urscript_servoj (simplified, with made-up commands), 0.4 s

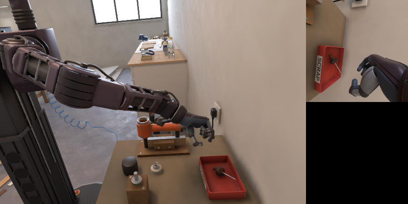R joints 78 51 -108 85 17 -55 39, 609 -356 143, 22 -71 -67, 95 31 -2, 14, tips 14 21 90, 14 58 91, 5 37 62, -8 34 55, -18 32 50. Torso joints 720. Base. Camera 398 -809 524, 10 90 -41, 98 -15 -9
servoj([1.3633, 0.8881, -1.8791, 1.4901, 0.2949, -0.9570, 0.6857])
rq_move(211)
set_thumb([0.014, 0.021, 0.090])
set_index([0.014, 0.058, 0.091])
set_middle([0.005, 0.037, 0.062])
set_ring([-0.008, 0.034, 0.055])
set_little([-0.018, 0.032, 0.050])
set_torso([0.720])
set_base([0.000, 0.000, 0.0000])

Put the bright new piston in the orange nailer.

servoj([1.4433, 1.2070, -1.9078, 1.7624, 0.5987, -0.7013, 0.4435])
set_thumb([0.014, 0.020, 0.091])
set_index([0.014, 0.059, 0.091])
set_middle([0.005, 0.036, 0.062])
set_little([-0.018, 0.033, 0.050])
set_base([0.000, 0.000, 0.0001])
